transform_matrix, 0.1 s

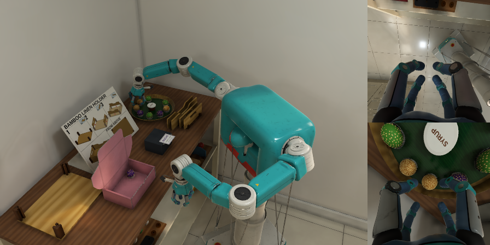R 368 -790 84, 7 -25 -96, 79 61 -10, 57, tips 0 -35 124, 35 0 123, 0 35 124, -35 0 123. L 458 75 98, 0 0 -100, 0 -100 0, 26, tips 0 20 123, 19 0 123, 0 -19 123, -19 0 123. Base. Camera 861 974 1261, -34 -73 -60, -90 43 -2
right matrix: -0.610 0.789 0.073 0.368 0.754 0.607 -0.253 -0.790 -0.244 -0.100 -0.965 0.084; gripper: 0.057; thumb: 0.000 -0.035 0.124; index: 0.035 0.000 0.123; middle: 0.000 0.035 0.124; ring: -0.035 0.000 0.123
left matrix: 1.000 0.001 -0.001 0.458 0.001 -1.000 0.000 0.075 -0.001 0.000 -1.000 0.098; gripper: 0.026; thumb: 0.000 0.020 0.123; index: 0.019 0.000 0.123; middle: 0.000 -0.019 0.123; ring: -0.019 0.000 0.123
base: 0.000 0.000 0.000

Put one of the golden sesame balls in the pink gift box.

right matrix: -0.610 0.789 0.074 0.372 0.753 0.607 -0.254 -0.799 -0.245 -0.100 -0.964 0.051; index: 0.036 0.000 0.123; ring: -0.036 0.000 0.123
left matrix: 1.000 0.001 -0.002 0.458 0.001 -1.000 0.000 0.075 -0.002 0.000 -1.000 0.098; thumb: 0.000 0.020 0.124; index: 0.020 0.000 0.123; middle: 0.000 -0.020 0.123; ring: -0.020 0.000 0.123
